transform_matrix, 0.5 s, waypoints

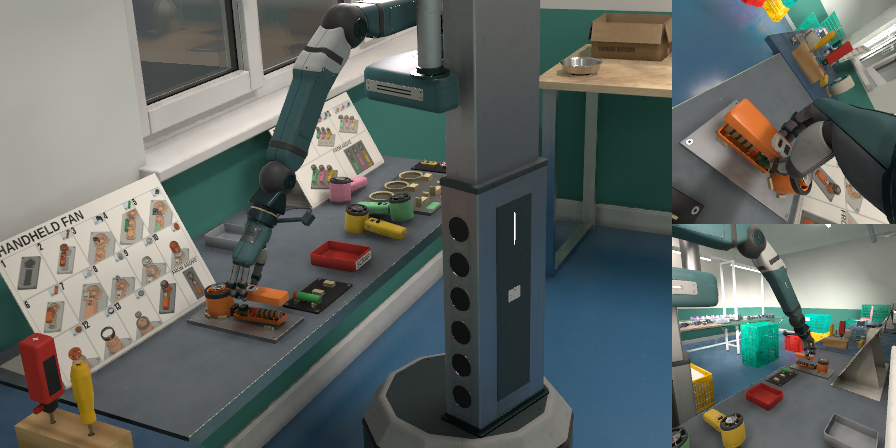R -8 684 79, 16 5 -99, -30 95 0, 31, tips 10 23 124, 20 69 125, 5 70 125. Base. Camera -1510 1743 939, 70 -61 -37, -67 -74 -6
matrix: -0.942 -0.299 0.155 -0.008 -0.296 0.954 0.046 0.684 -0.162 -0.003 -0.987 0.079; gripper: 0.031; thumb: 0.010 0.023 0.124; index: 0.020 0.069 0.125; middle: 0.005 0.070 0.125
base: 0.000 0.000 0.000

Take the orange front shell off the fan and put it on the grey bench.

matrix: -0.962 -0.218 0.165 0.056 -0.215 0.976 0.036 0.637 -0.169 -0.001 -0.986 0.097; gripper: 0.016; thumb: 0.014 0.049 0.117; index: 0.020 0.051 0.119; middle: 0.005 0.061 0.122
base: 0.000 0.000 0.001
